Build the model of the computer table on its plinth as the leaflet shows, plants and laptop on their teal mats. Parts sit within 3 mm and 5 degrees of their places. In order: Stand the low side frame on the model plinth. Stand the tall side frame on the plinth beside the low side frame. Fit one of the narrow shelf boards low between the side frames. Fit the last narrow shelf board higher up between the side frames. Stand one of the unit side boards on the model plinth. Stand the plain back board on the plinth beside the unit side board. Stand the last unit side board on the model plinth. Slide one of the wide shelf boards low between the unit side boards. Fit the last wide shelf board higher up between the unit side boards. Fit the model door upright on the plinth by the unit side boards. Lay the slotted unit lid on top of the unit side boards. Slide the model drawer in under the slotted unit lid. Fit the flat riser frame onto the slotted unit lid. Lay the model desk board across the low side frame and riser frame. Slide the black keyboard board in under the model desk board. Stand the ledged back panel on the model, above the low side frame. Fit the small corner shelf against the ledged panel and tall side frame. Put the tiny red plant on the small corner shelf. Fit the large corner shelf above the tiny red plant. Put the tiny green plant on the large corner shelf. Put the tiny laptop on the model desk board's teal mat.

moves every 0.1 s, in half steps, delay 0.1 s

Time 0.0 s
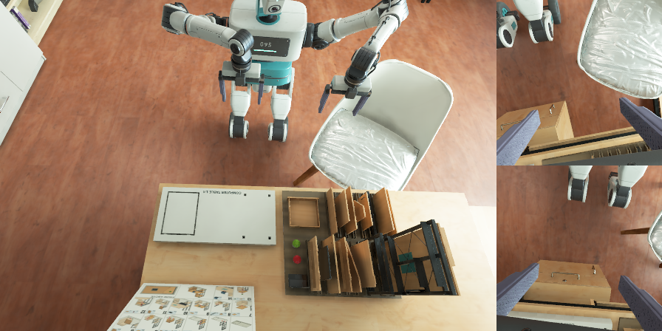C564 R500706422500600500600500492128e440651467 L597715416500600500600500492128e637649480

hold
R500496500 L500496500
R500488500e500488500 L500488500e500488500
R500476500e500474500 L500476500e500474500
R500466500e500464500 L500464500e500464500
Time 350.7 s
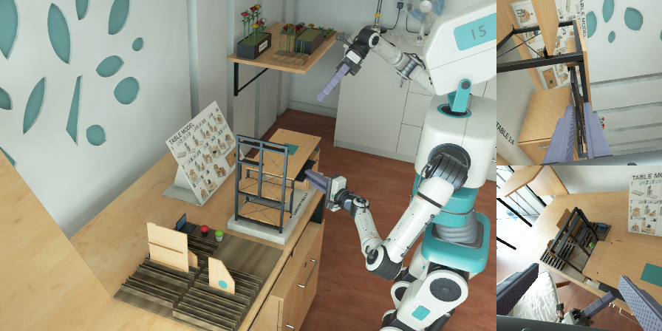C532 R573690670439566456499555584128e667685735 L566766662440500580500400500014e610759533

L526504490
L521508509
L517508523
L514508530
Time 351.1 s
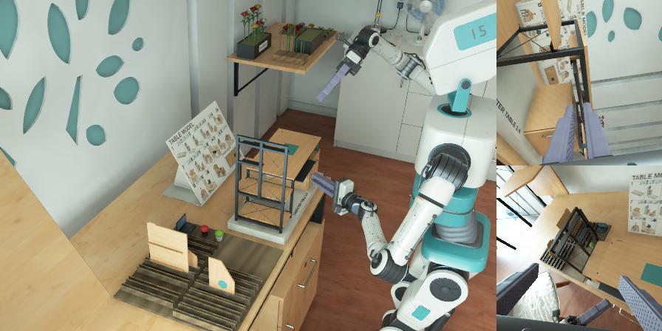C532 R573690670439566456499555584128e667685735 L572767659440500580500400500014e612760530

L507510531
L500506526
L491504521
L481502517
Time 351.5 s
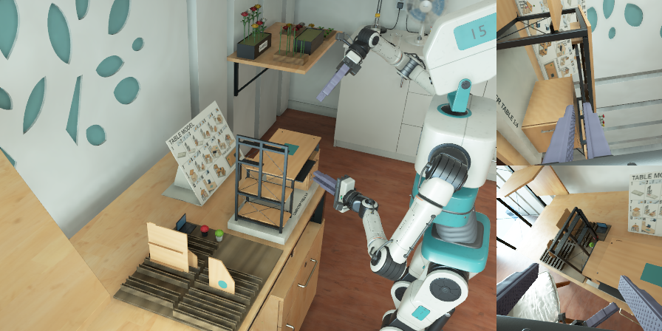C532 R573690670439566456499555584128e667685735 L574769666440499580500400500014e613762537

L474500514
L470502514
L470500514
L474500510
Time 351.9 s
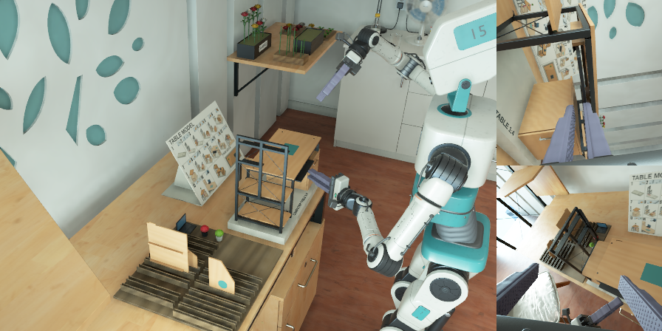C532 R573690670439566456499555584128e667685735 L568769669440499580500400500014e611762540

L481500507
L489500504
L496500501
hold
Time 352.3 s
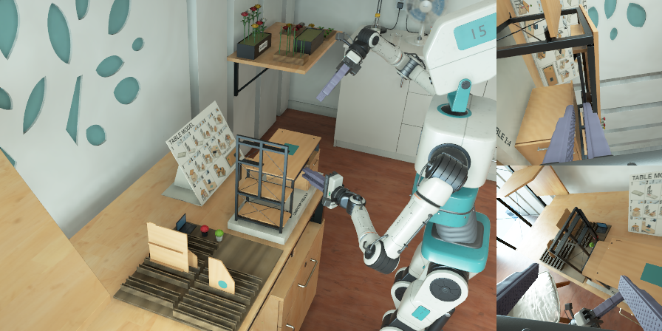C532 R573690670439566456499555584128e667685735 L564769671440499580500400500014e609761542

hold
L511500496
L520500487500500502505
L525502471495500503500e501494470
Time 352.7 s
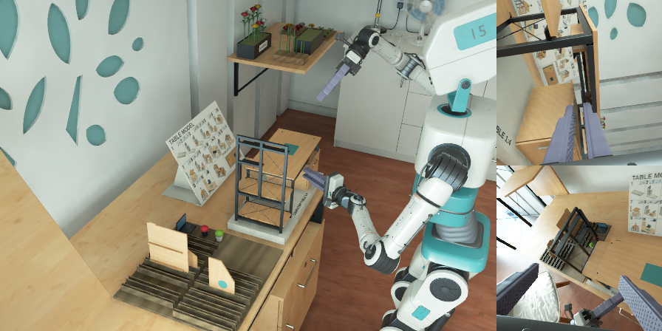C532 R573690670439566456499555584128e667685735 L565769670440500580500400500014e610762542

L521500453487500508500
L501498429478500515500
L482502408468500521500
L466500394462502526500
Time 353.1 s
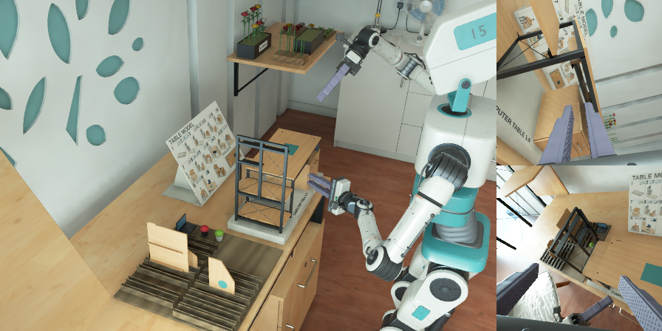C532 R573690670439566456499555584128e667685735 L567769657440505580509401513019e609758531

L456500388457502528500
L450500389455500528500e467408412
L444498392455500528500e473404423
L435496399453500527500e483406437
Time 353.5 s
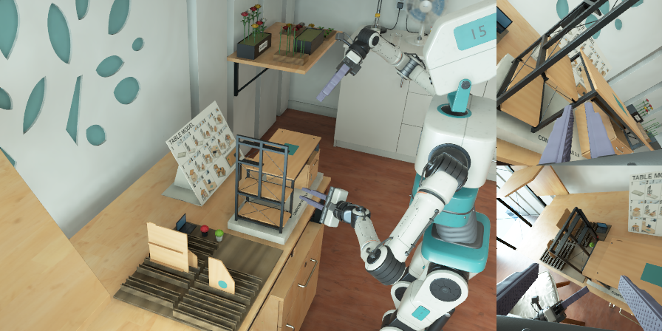C532 R573690670439566456499555584128e667685735 L558769633438519576529415544019e602741510

L425496406451500527500e489414452
L414494416451498527500e489426466
L404492425452500525500e489436478
L397494436454502521500e483444491
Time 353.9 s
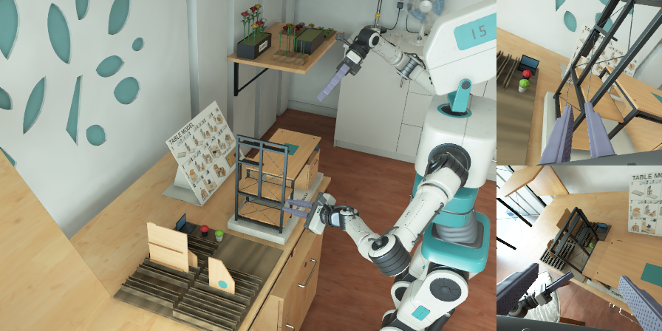C532 R573690670439566456499555584128e667685735 L540768612433532567543444571019e599721499

L390494449457504518500e477456503
L383494460459506516500e471466516
L379496469464510513500
L383496474466510511500
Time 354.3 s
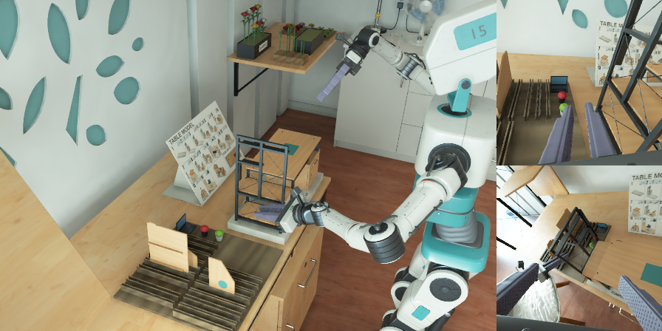C532 R573690670439566456499555584128e667685735 L515766601430543557552476582019e594711499

L393494473468508511500
L420494480474506508500
L447494488483504505500
L473498494491500505500
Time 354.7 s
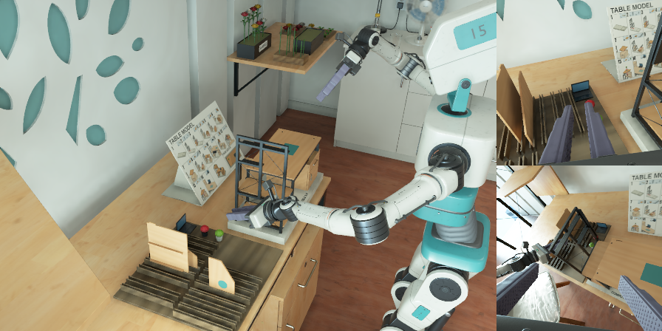C532 R573690670439566456499555584128e667685735 L495765597431549553558495581019e585704507

hold
hold
hold
B501500501
B510500509
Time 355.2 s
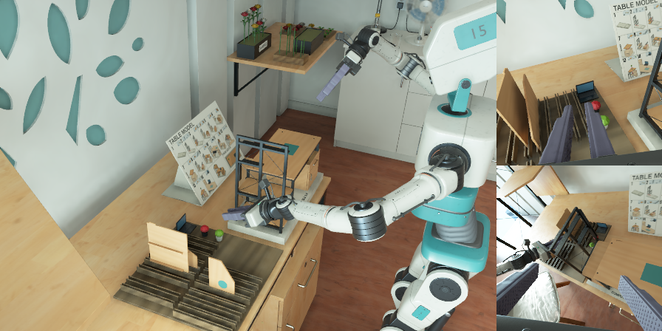C532 R573690670439566456499555584128e667685735 L492765596430550551558500581019e584703509

B524500524
L496504497 B538501539
R492504499 B548502547
B550503549
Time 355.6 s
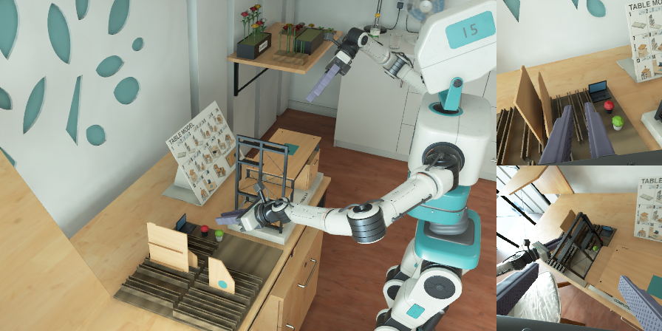C532 R560689666442566452493555583128e649685737 L484765587426550545552500585019e582703506

R498500498 B545502545
B533501534
R504498501 B517500517
R508496503 L504496503
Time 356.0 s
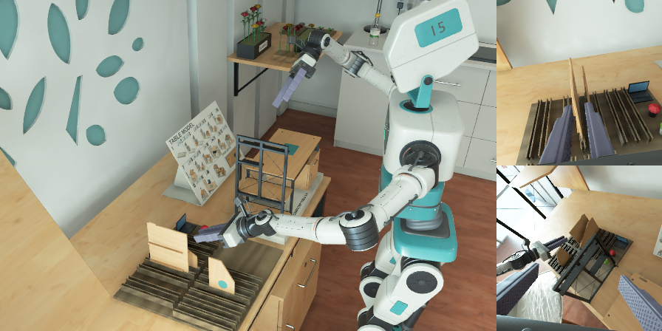C532 R533690655450566445482555582128e613685738 L469766566421550535541499591019e578702500

R508496503
hold
L498502500
hold
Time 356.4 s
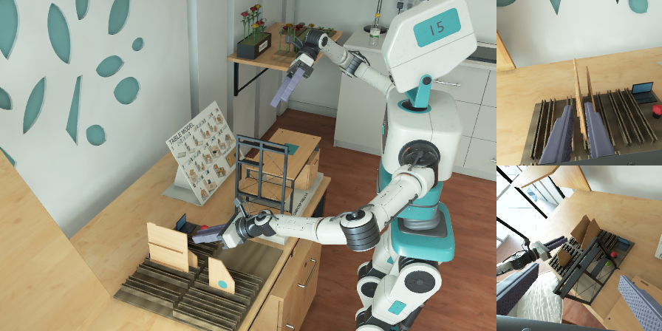C532 R533690655450566444482555582128e611685738 L469765566421550535540500592019e577703499

hold
L498500502
L487508506
L476516512
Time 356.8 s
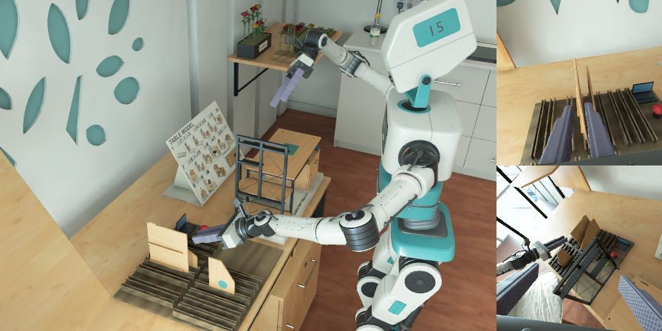C532 R533690655450566444482555582128e611685738 L469765566421550535540500592019e577703500

L463522519
L452526521498500500500
L457526520
L465520515
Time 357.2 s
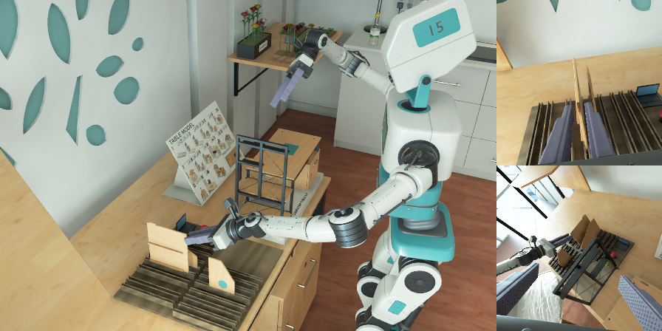C532 R533690655450566444482555582128e611685738 L461770570421550535540500592019e571705507

L478516509
L487510504
L494504501
hold
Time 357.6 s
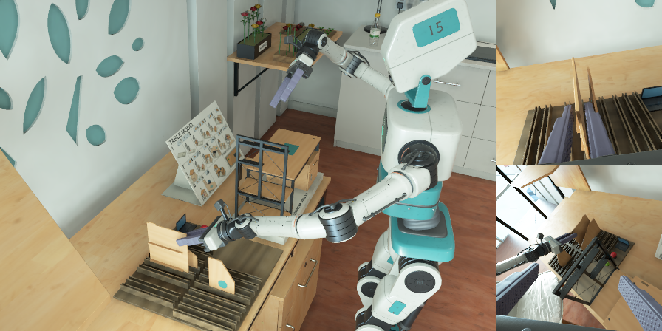C532 R533690655450566444482555582128e611685738 L455773572421550535540500592019e566707513

hold
L500498500500500500481
hold
hold
hold
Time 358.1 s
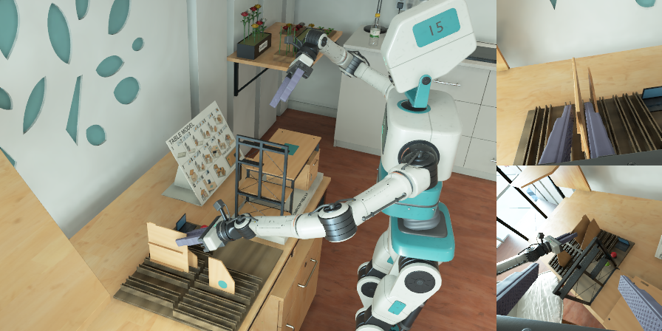C532 R533690655450566444482555582128e611685738 L455773572421550535540500592019e566707513

hold
hold
hold
hold
L500486500
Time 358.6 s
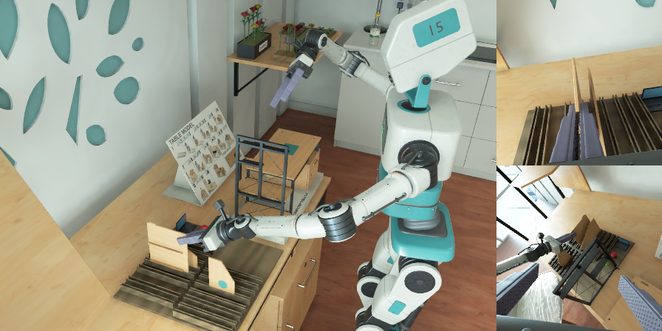C532 R533690655450566444482555582128e611685738 L455773572421550535540500592004e566707513

L500470500
L500446498
L505430493504498503500
L517430478512494504500
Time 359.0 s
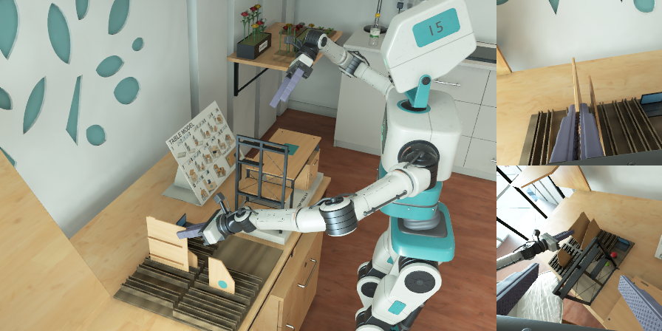C532 R533690655450566444482555582128e611685738 L455765572421550534540500592004e566701512

L530438460519492507500
L546450438531488511500
L554460423539484512500
L547462428539486508500
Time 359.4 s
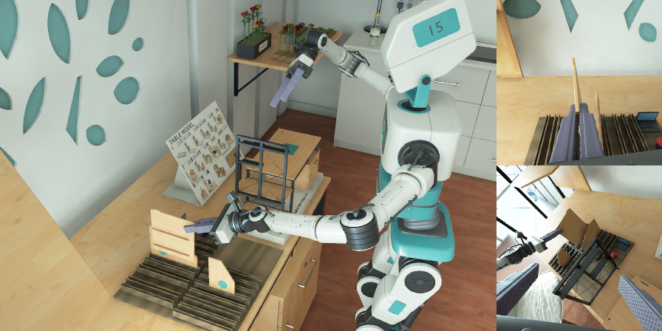C532 R533690655450566444482555582128e611685738 L464753561415539536532485593004e577702499

L539466445540492502500
L533466456545496499500
L526458460556502492500
L526452465565506486500
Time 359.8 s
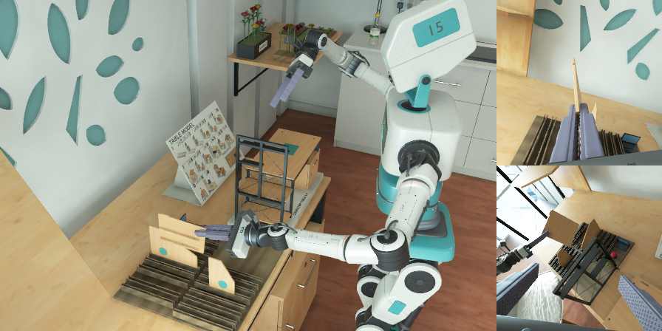C532 R533690655450566444482555582128e611685738 L473745549413526542527454585004e595708488

L528452474566508480500
L534460487564512475500
L548478505557516468500
L565498524550520461500
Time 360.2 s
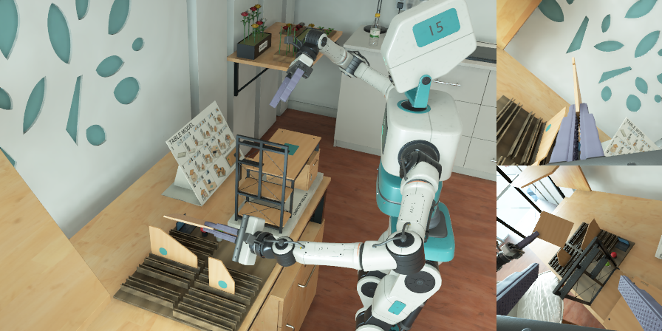C532 R533690655450566444482555582128e611685738 L479737544420516557523419554004e603707485

L579514538543526456500
R502502500498502498460 L588526548540530453500
R508512501494504489460 L589528550540530451500
R518526503489508476460 L592526548540530451500
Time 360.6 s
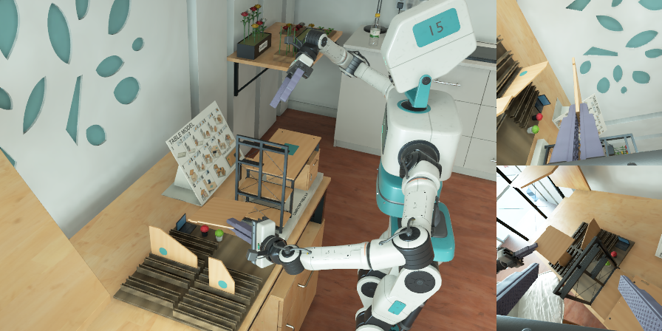C532 R533690655450566444483556581128e611685738 L498740553441516579495401517004e606701483

R528540504481514463500 L592524548540530451500
R536552503475520452460 L592524548540532451500
R540558502472522445460 L592522546540532453500
R542560500472522443460e520522513 L592522544540530453500
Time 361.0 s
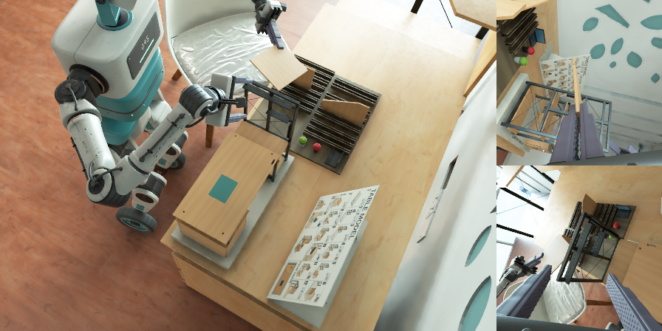C562 R509749437545570556485568428088e426740361 L542796527527509404536407502004e462755616

R458558502536522556460 L405520466466530553500
R458556502536522556460 L407518466466530553500
R460558502536522556460 L407518468468532551500
R460556502536522554474 L409516464470530549500
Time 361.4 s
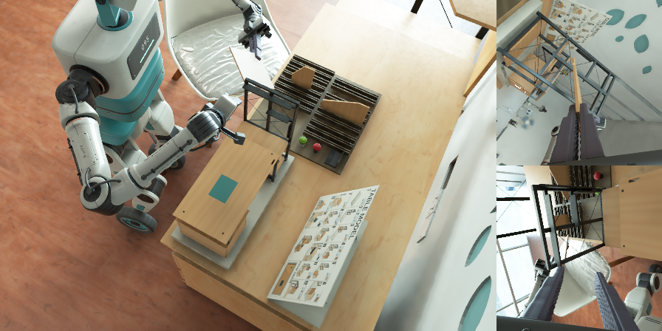C562 R499764438524566571440567457038e421746359 L518801518502485401575435511004e463764613

R460554502536522554500 L416516452476526549500
R460552502536522556500e458530490 L423518439482524547500
R460552502536522556500e458526492 L431520421492520542500
R462552502534522553500e460526494 L438520407502518538500
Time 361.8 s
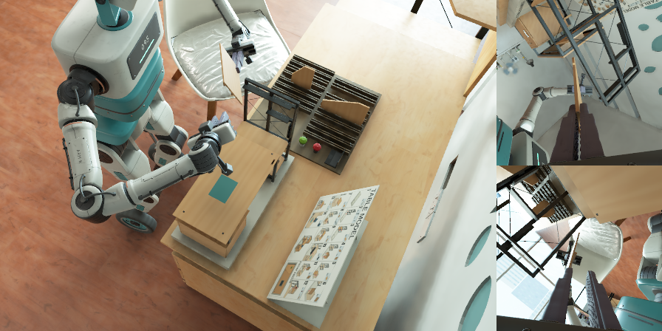C562 R490776438512552585410542487023e413754357 L500805506492467406595469503004e464775608

R466550501532520551500e458524494 L442518403506516536500
R472542499530518545500 L450516412507514532500
R480532499523514533500 L465512434505510522500
R486520501513510521500 L480508459503506514500
